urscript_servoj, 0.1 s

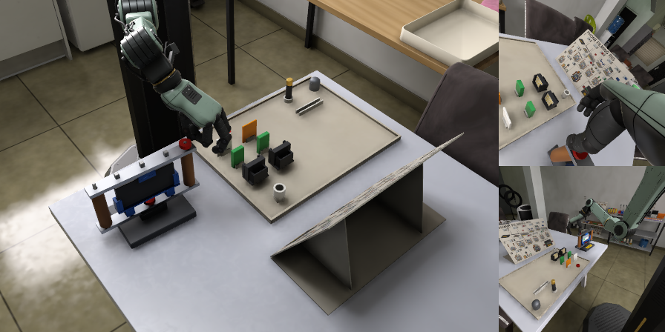R joints -10 12 102 29 -89 -47, 557 197 956, 0 0 -100, 45 90 0, 54, tips 24 18 149, 31 91 150, 8 91 149, -13 49 79. Torso joints 760. Base. Camera 1455 265 1778, -70 3 -71, 4 100 1
servoj([-0.1778, 0.2025, 1.7801, 0.5022, -1.5618, -0.8271])
rq_move(136)
set_thumb([0.024, 0.018, 0.149])
set_index([0.031, 0.091, 0.150])
set_middle([0.008, 0.091, 0.149])
set_ring([-0.013, 0.049, 0.079])
set_torso([0.760])
set_base([0.000, 0.000, 0.0000])

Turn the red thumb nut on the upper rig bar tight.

servoj([-0.1745, 0.1763, 1.8148, 0.5064, -1.5693, -0.8261])
rq_move(147)
set_thumb([0.021, 0.023, 0.148])
set_index([0.031, 0.091, 0.149])
set_middle([0.008, 0.092, 0.149])
set_base([0.000, 0.000, -0.0001])
